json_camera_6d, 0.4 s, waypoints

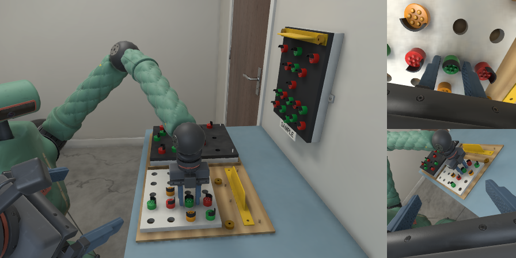R -157 102 381, 34 2 94, 78 55 -29, 110. L -12 214 790, 0 91 41, 100 -4 8, 37. Base. Camera 561, 1 -91 -41
{"right": {"position": [-0.157, 0.102, 0.381], "rotation": [0.521, -0.836, -0.175, 0.782, 0.549, -0.294], "gripper": 0.110}, "left": {"position": [-0.012, 0.214, 0.790], "rotation": [-0.092, -0.412, 0.906, 0.996, -0.038, 0.084], "gripper": 0.037}, "base": [0.000, 0.000, 0.000]}

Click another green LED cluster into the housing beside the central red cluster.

{"right": {"position": [-0.157, 0.102, 0.381], "rotation": [0.521, -0.835, -0.175, 0.782, 0.550, -0.294], "gripper": 0.110}, "left": {"position": [-0.013, 0.214, 0.790], "rotation": [-0.092, -0.412, 0.907, 0.996, -0.039, 0.084], "gripper": 0.014}, "base": [0.000, 0.000, 0.000]}
